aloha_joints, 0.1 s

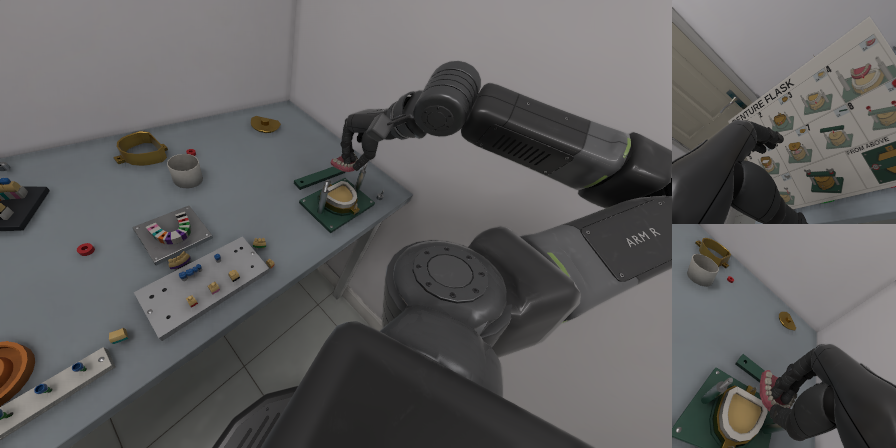R joints 85 135 -62 137 85 -54 30, 291 -501 898, 6 -11 -99, 94 -32 9, 5, tips 15 33 124, 23 53 126, 7 55 125, -10 43 56, -22 42 51. L joints 76 116 -38 141 82 -50 44, 396 363 970, 34 0 -94, -94 0 -34, 96, tips 15 12 123, 21 -106 124, 4 -106 125, -13 -107 122, -28 -104 102. Torso joints 134. Base. Head -60 43. Camera 150 -71 1203, 19 -63 -75, -84 -50 21
[1.323, 2.017, -0.659, 2.464, 1.427, -0.880, 0.776, 1.00, 0.015, 0.012, 0.123, 0.021, -0.106, 0.124, 0.004, -0.106, 0.125, -0.013, -0.107, 0.122, -0.028, -0.104, 0.102, 1.479, 2.356, -1.083, 2.383, 1.487, -0.937, 0.525, 0.06, 0.015, 0.033, 0.124, 0.023, 0.053, 0.126, 0.007, 0.055, 0.125, -0.010, 0.043, 0.056, -0.022, 0.042, 0.051, 0.134, 0.000, 0.000, 0.000, -1.043, 0.749]

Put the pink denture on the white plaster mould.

[1.321, 2.015, -0.657, 2.464, 1.426, -0.881, 0.777, 1.00, 0.015, 0.012, 0.123, 0.021, -0.106, 0.124, 0.004, -0.106, 0.125, -0.013, -0.107, 0.122, -0.028, -0.104, 0.102, 1.508, 2.401, -1.227, 2.408, 1.450, -0.859, 0.579, 0.00, 0.019, 0.054, 0.116, 0.021, 0.042, 0.121, 0.005, 0.045, 0.120, -0.011, 0.042, 0.056, -0.021, 0.042, 0.051, 0.134, 0.000, 0.000, 0.000, -1.043, 0.749]
